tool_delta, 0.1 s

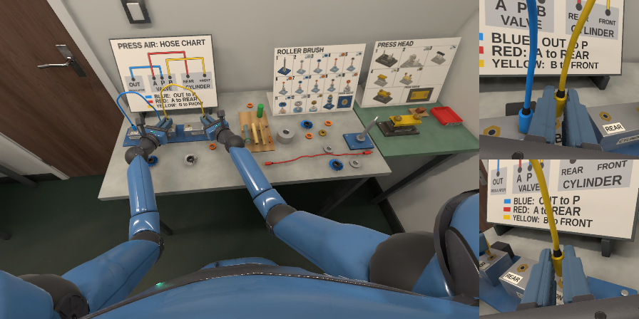R -153 606 621, -60 17 78, 79 0 61, 14. L -314 605 605, 24 17 95, 97 0 -25, 14. Base. Camera 696, 0 83 56, 100 0 0

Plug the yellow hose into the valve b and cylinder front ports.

R496500501500500500486 L496501501500500500486 B500500500
